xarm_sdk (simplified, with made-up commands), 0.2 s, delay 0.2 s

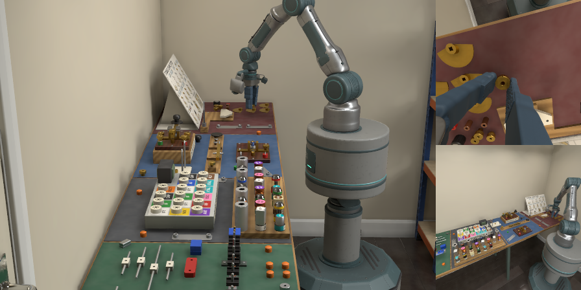R 353 -415 810, 0 0 -100, 63 78 0, 23. Base. Camera 842 2542 1626, -11 -94 -32, -99 12 -1
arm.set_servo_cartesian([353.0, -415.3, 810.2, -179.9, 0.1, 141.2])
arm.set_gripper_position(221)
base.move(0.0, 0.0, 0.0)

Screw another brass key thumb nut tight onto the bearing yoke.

arm.set_servo_cartesian([360.7, -381.5, 908.0, -179.9, 0.3, 144.5])
arm.set_gripper_position(148)
base.move(0.1, -0.2, 0.0)
